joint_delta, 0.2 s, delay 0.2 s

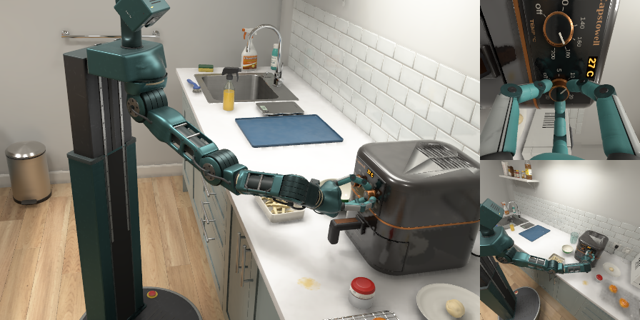R joints 15 67 39 55 -90 -33, 801 30 214, 75 66 0, 33 -38 86, 27, tips 0 -23 151, 18 10 150, -19 11 151. Torso joints 615. Base. Camera 1003 -1179 878, -40 80 -44, 88 46 5

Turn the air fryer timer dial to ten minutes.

R501496508500495503485t500526486i472482480m530479478 B500500500
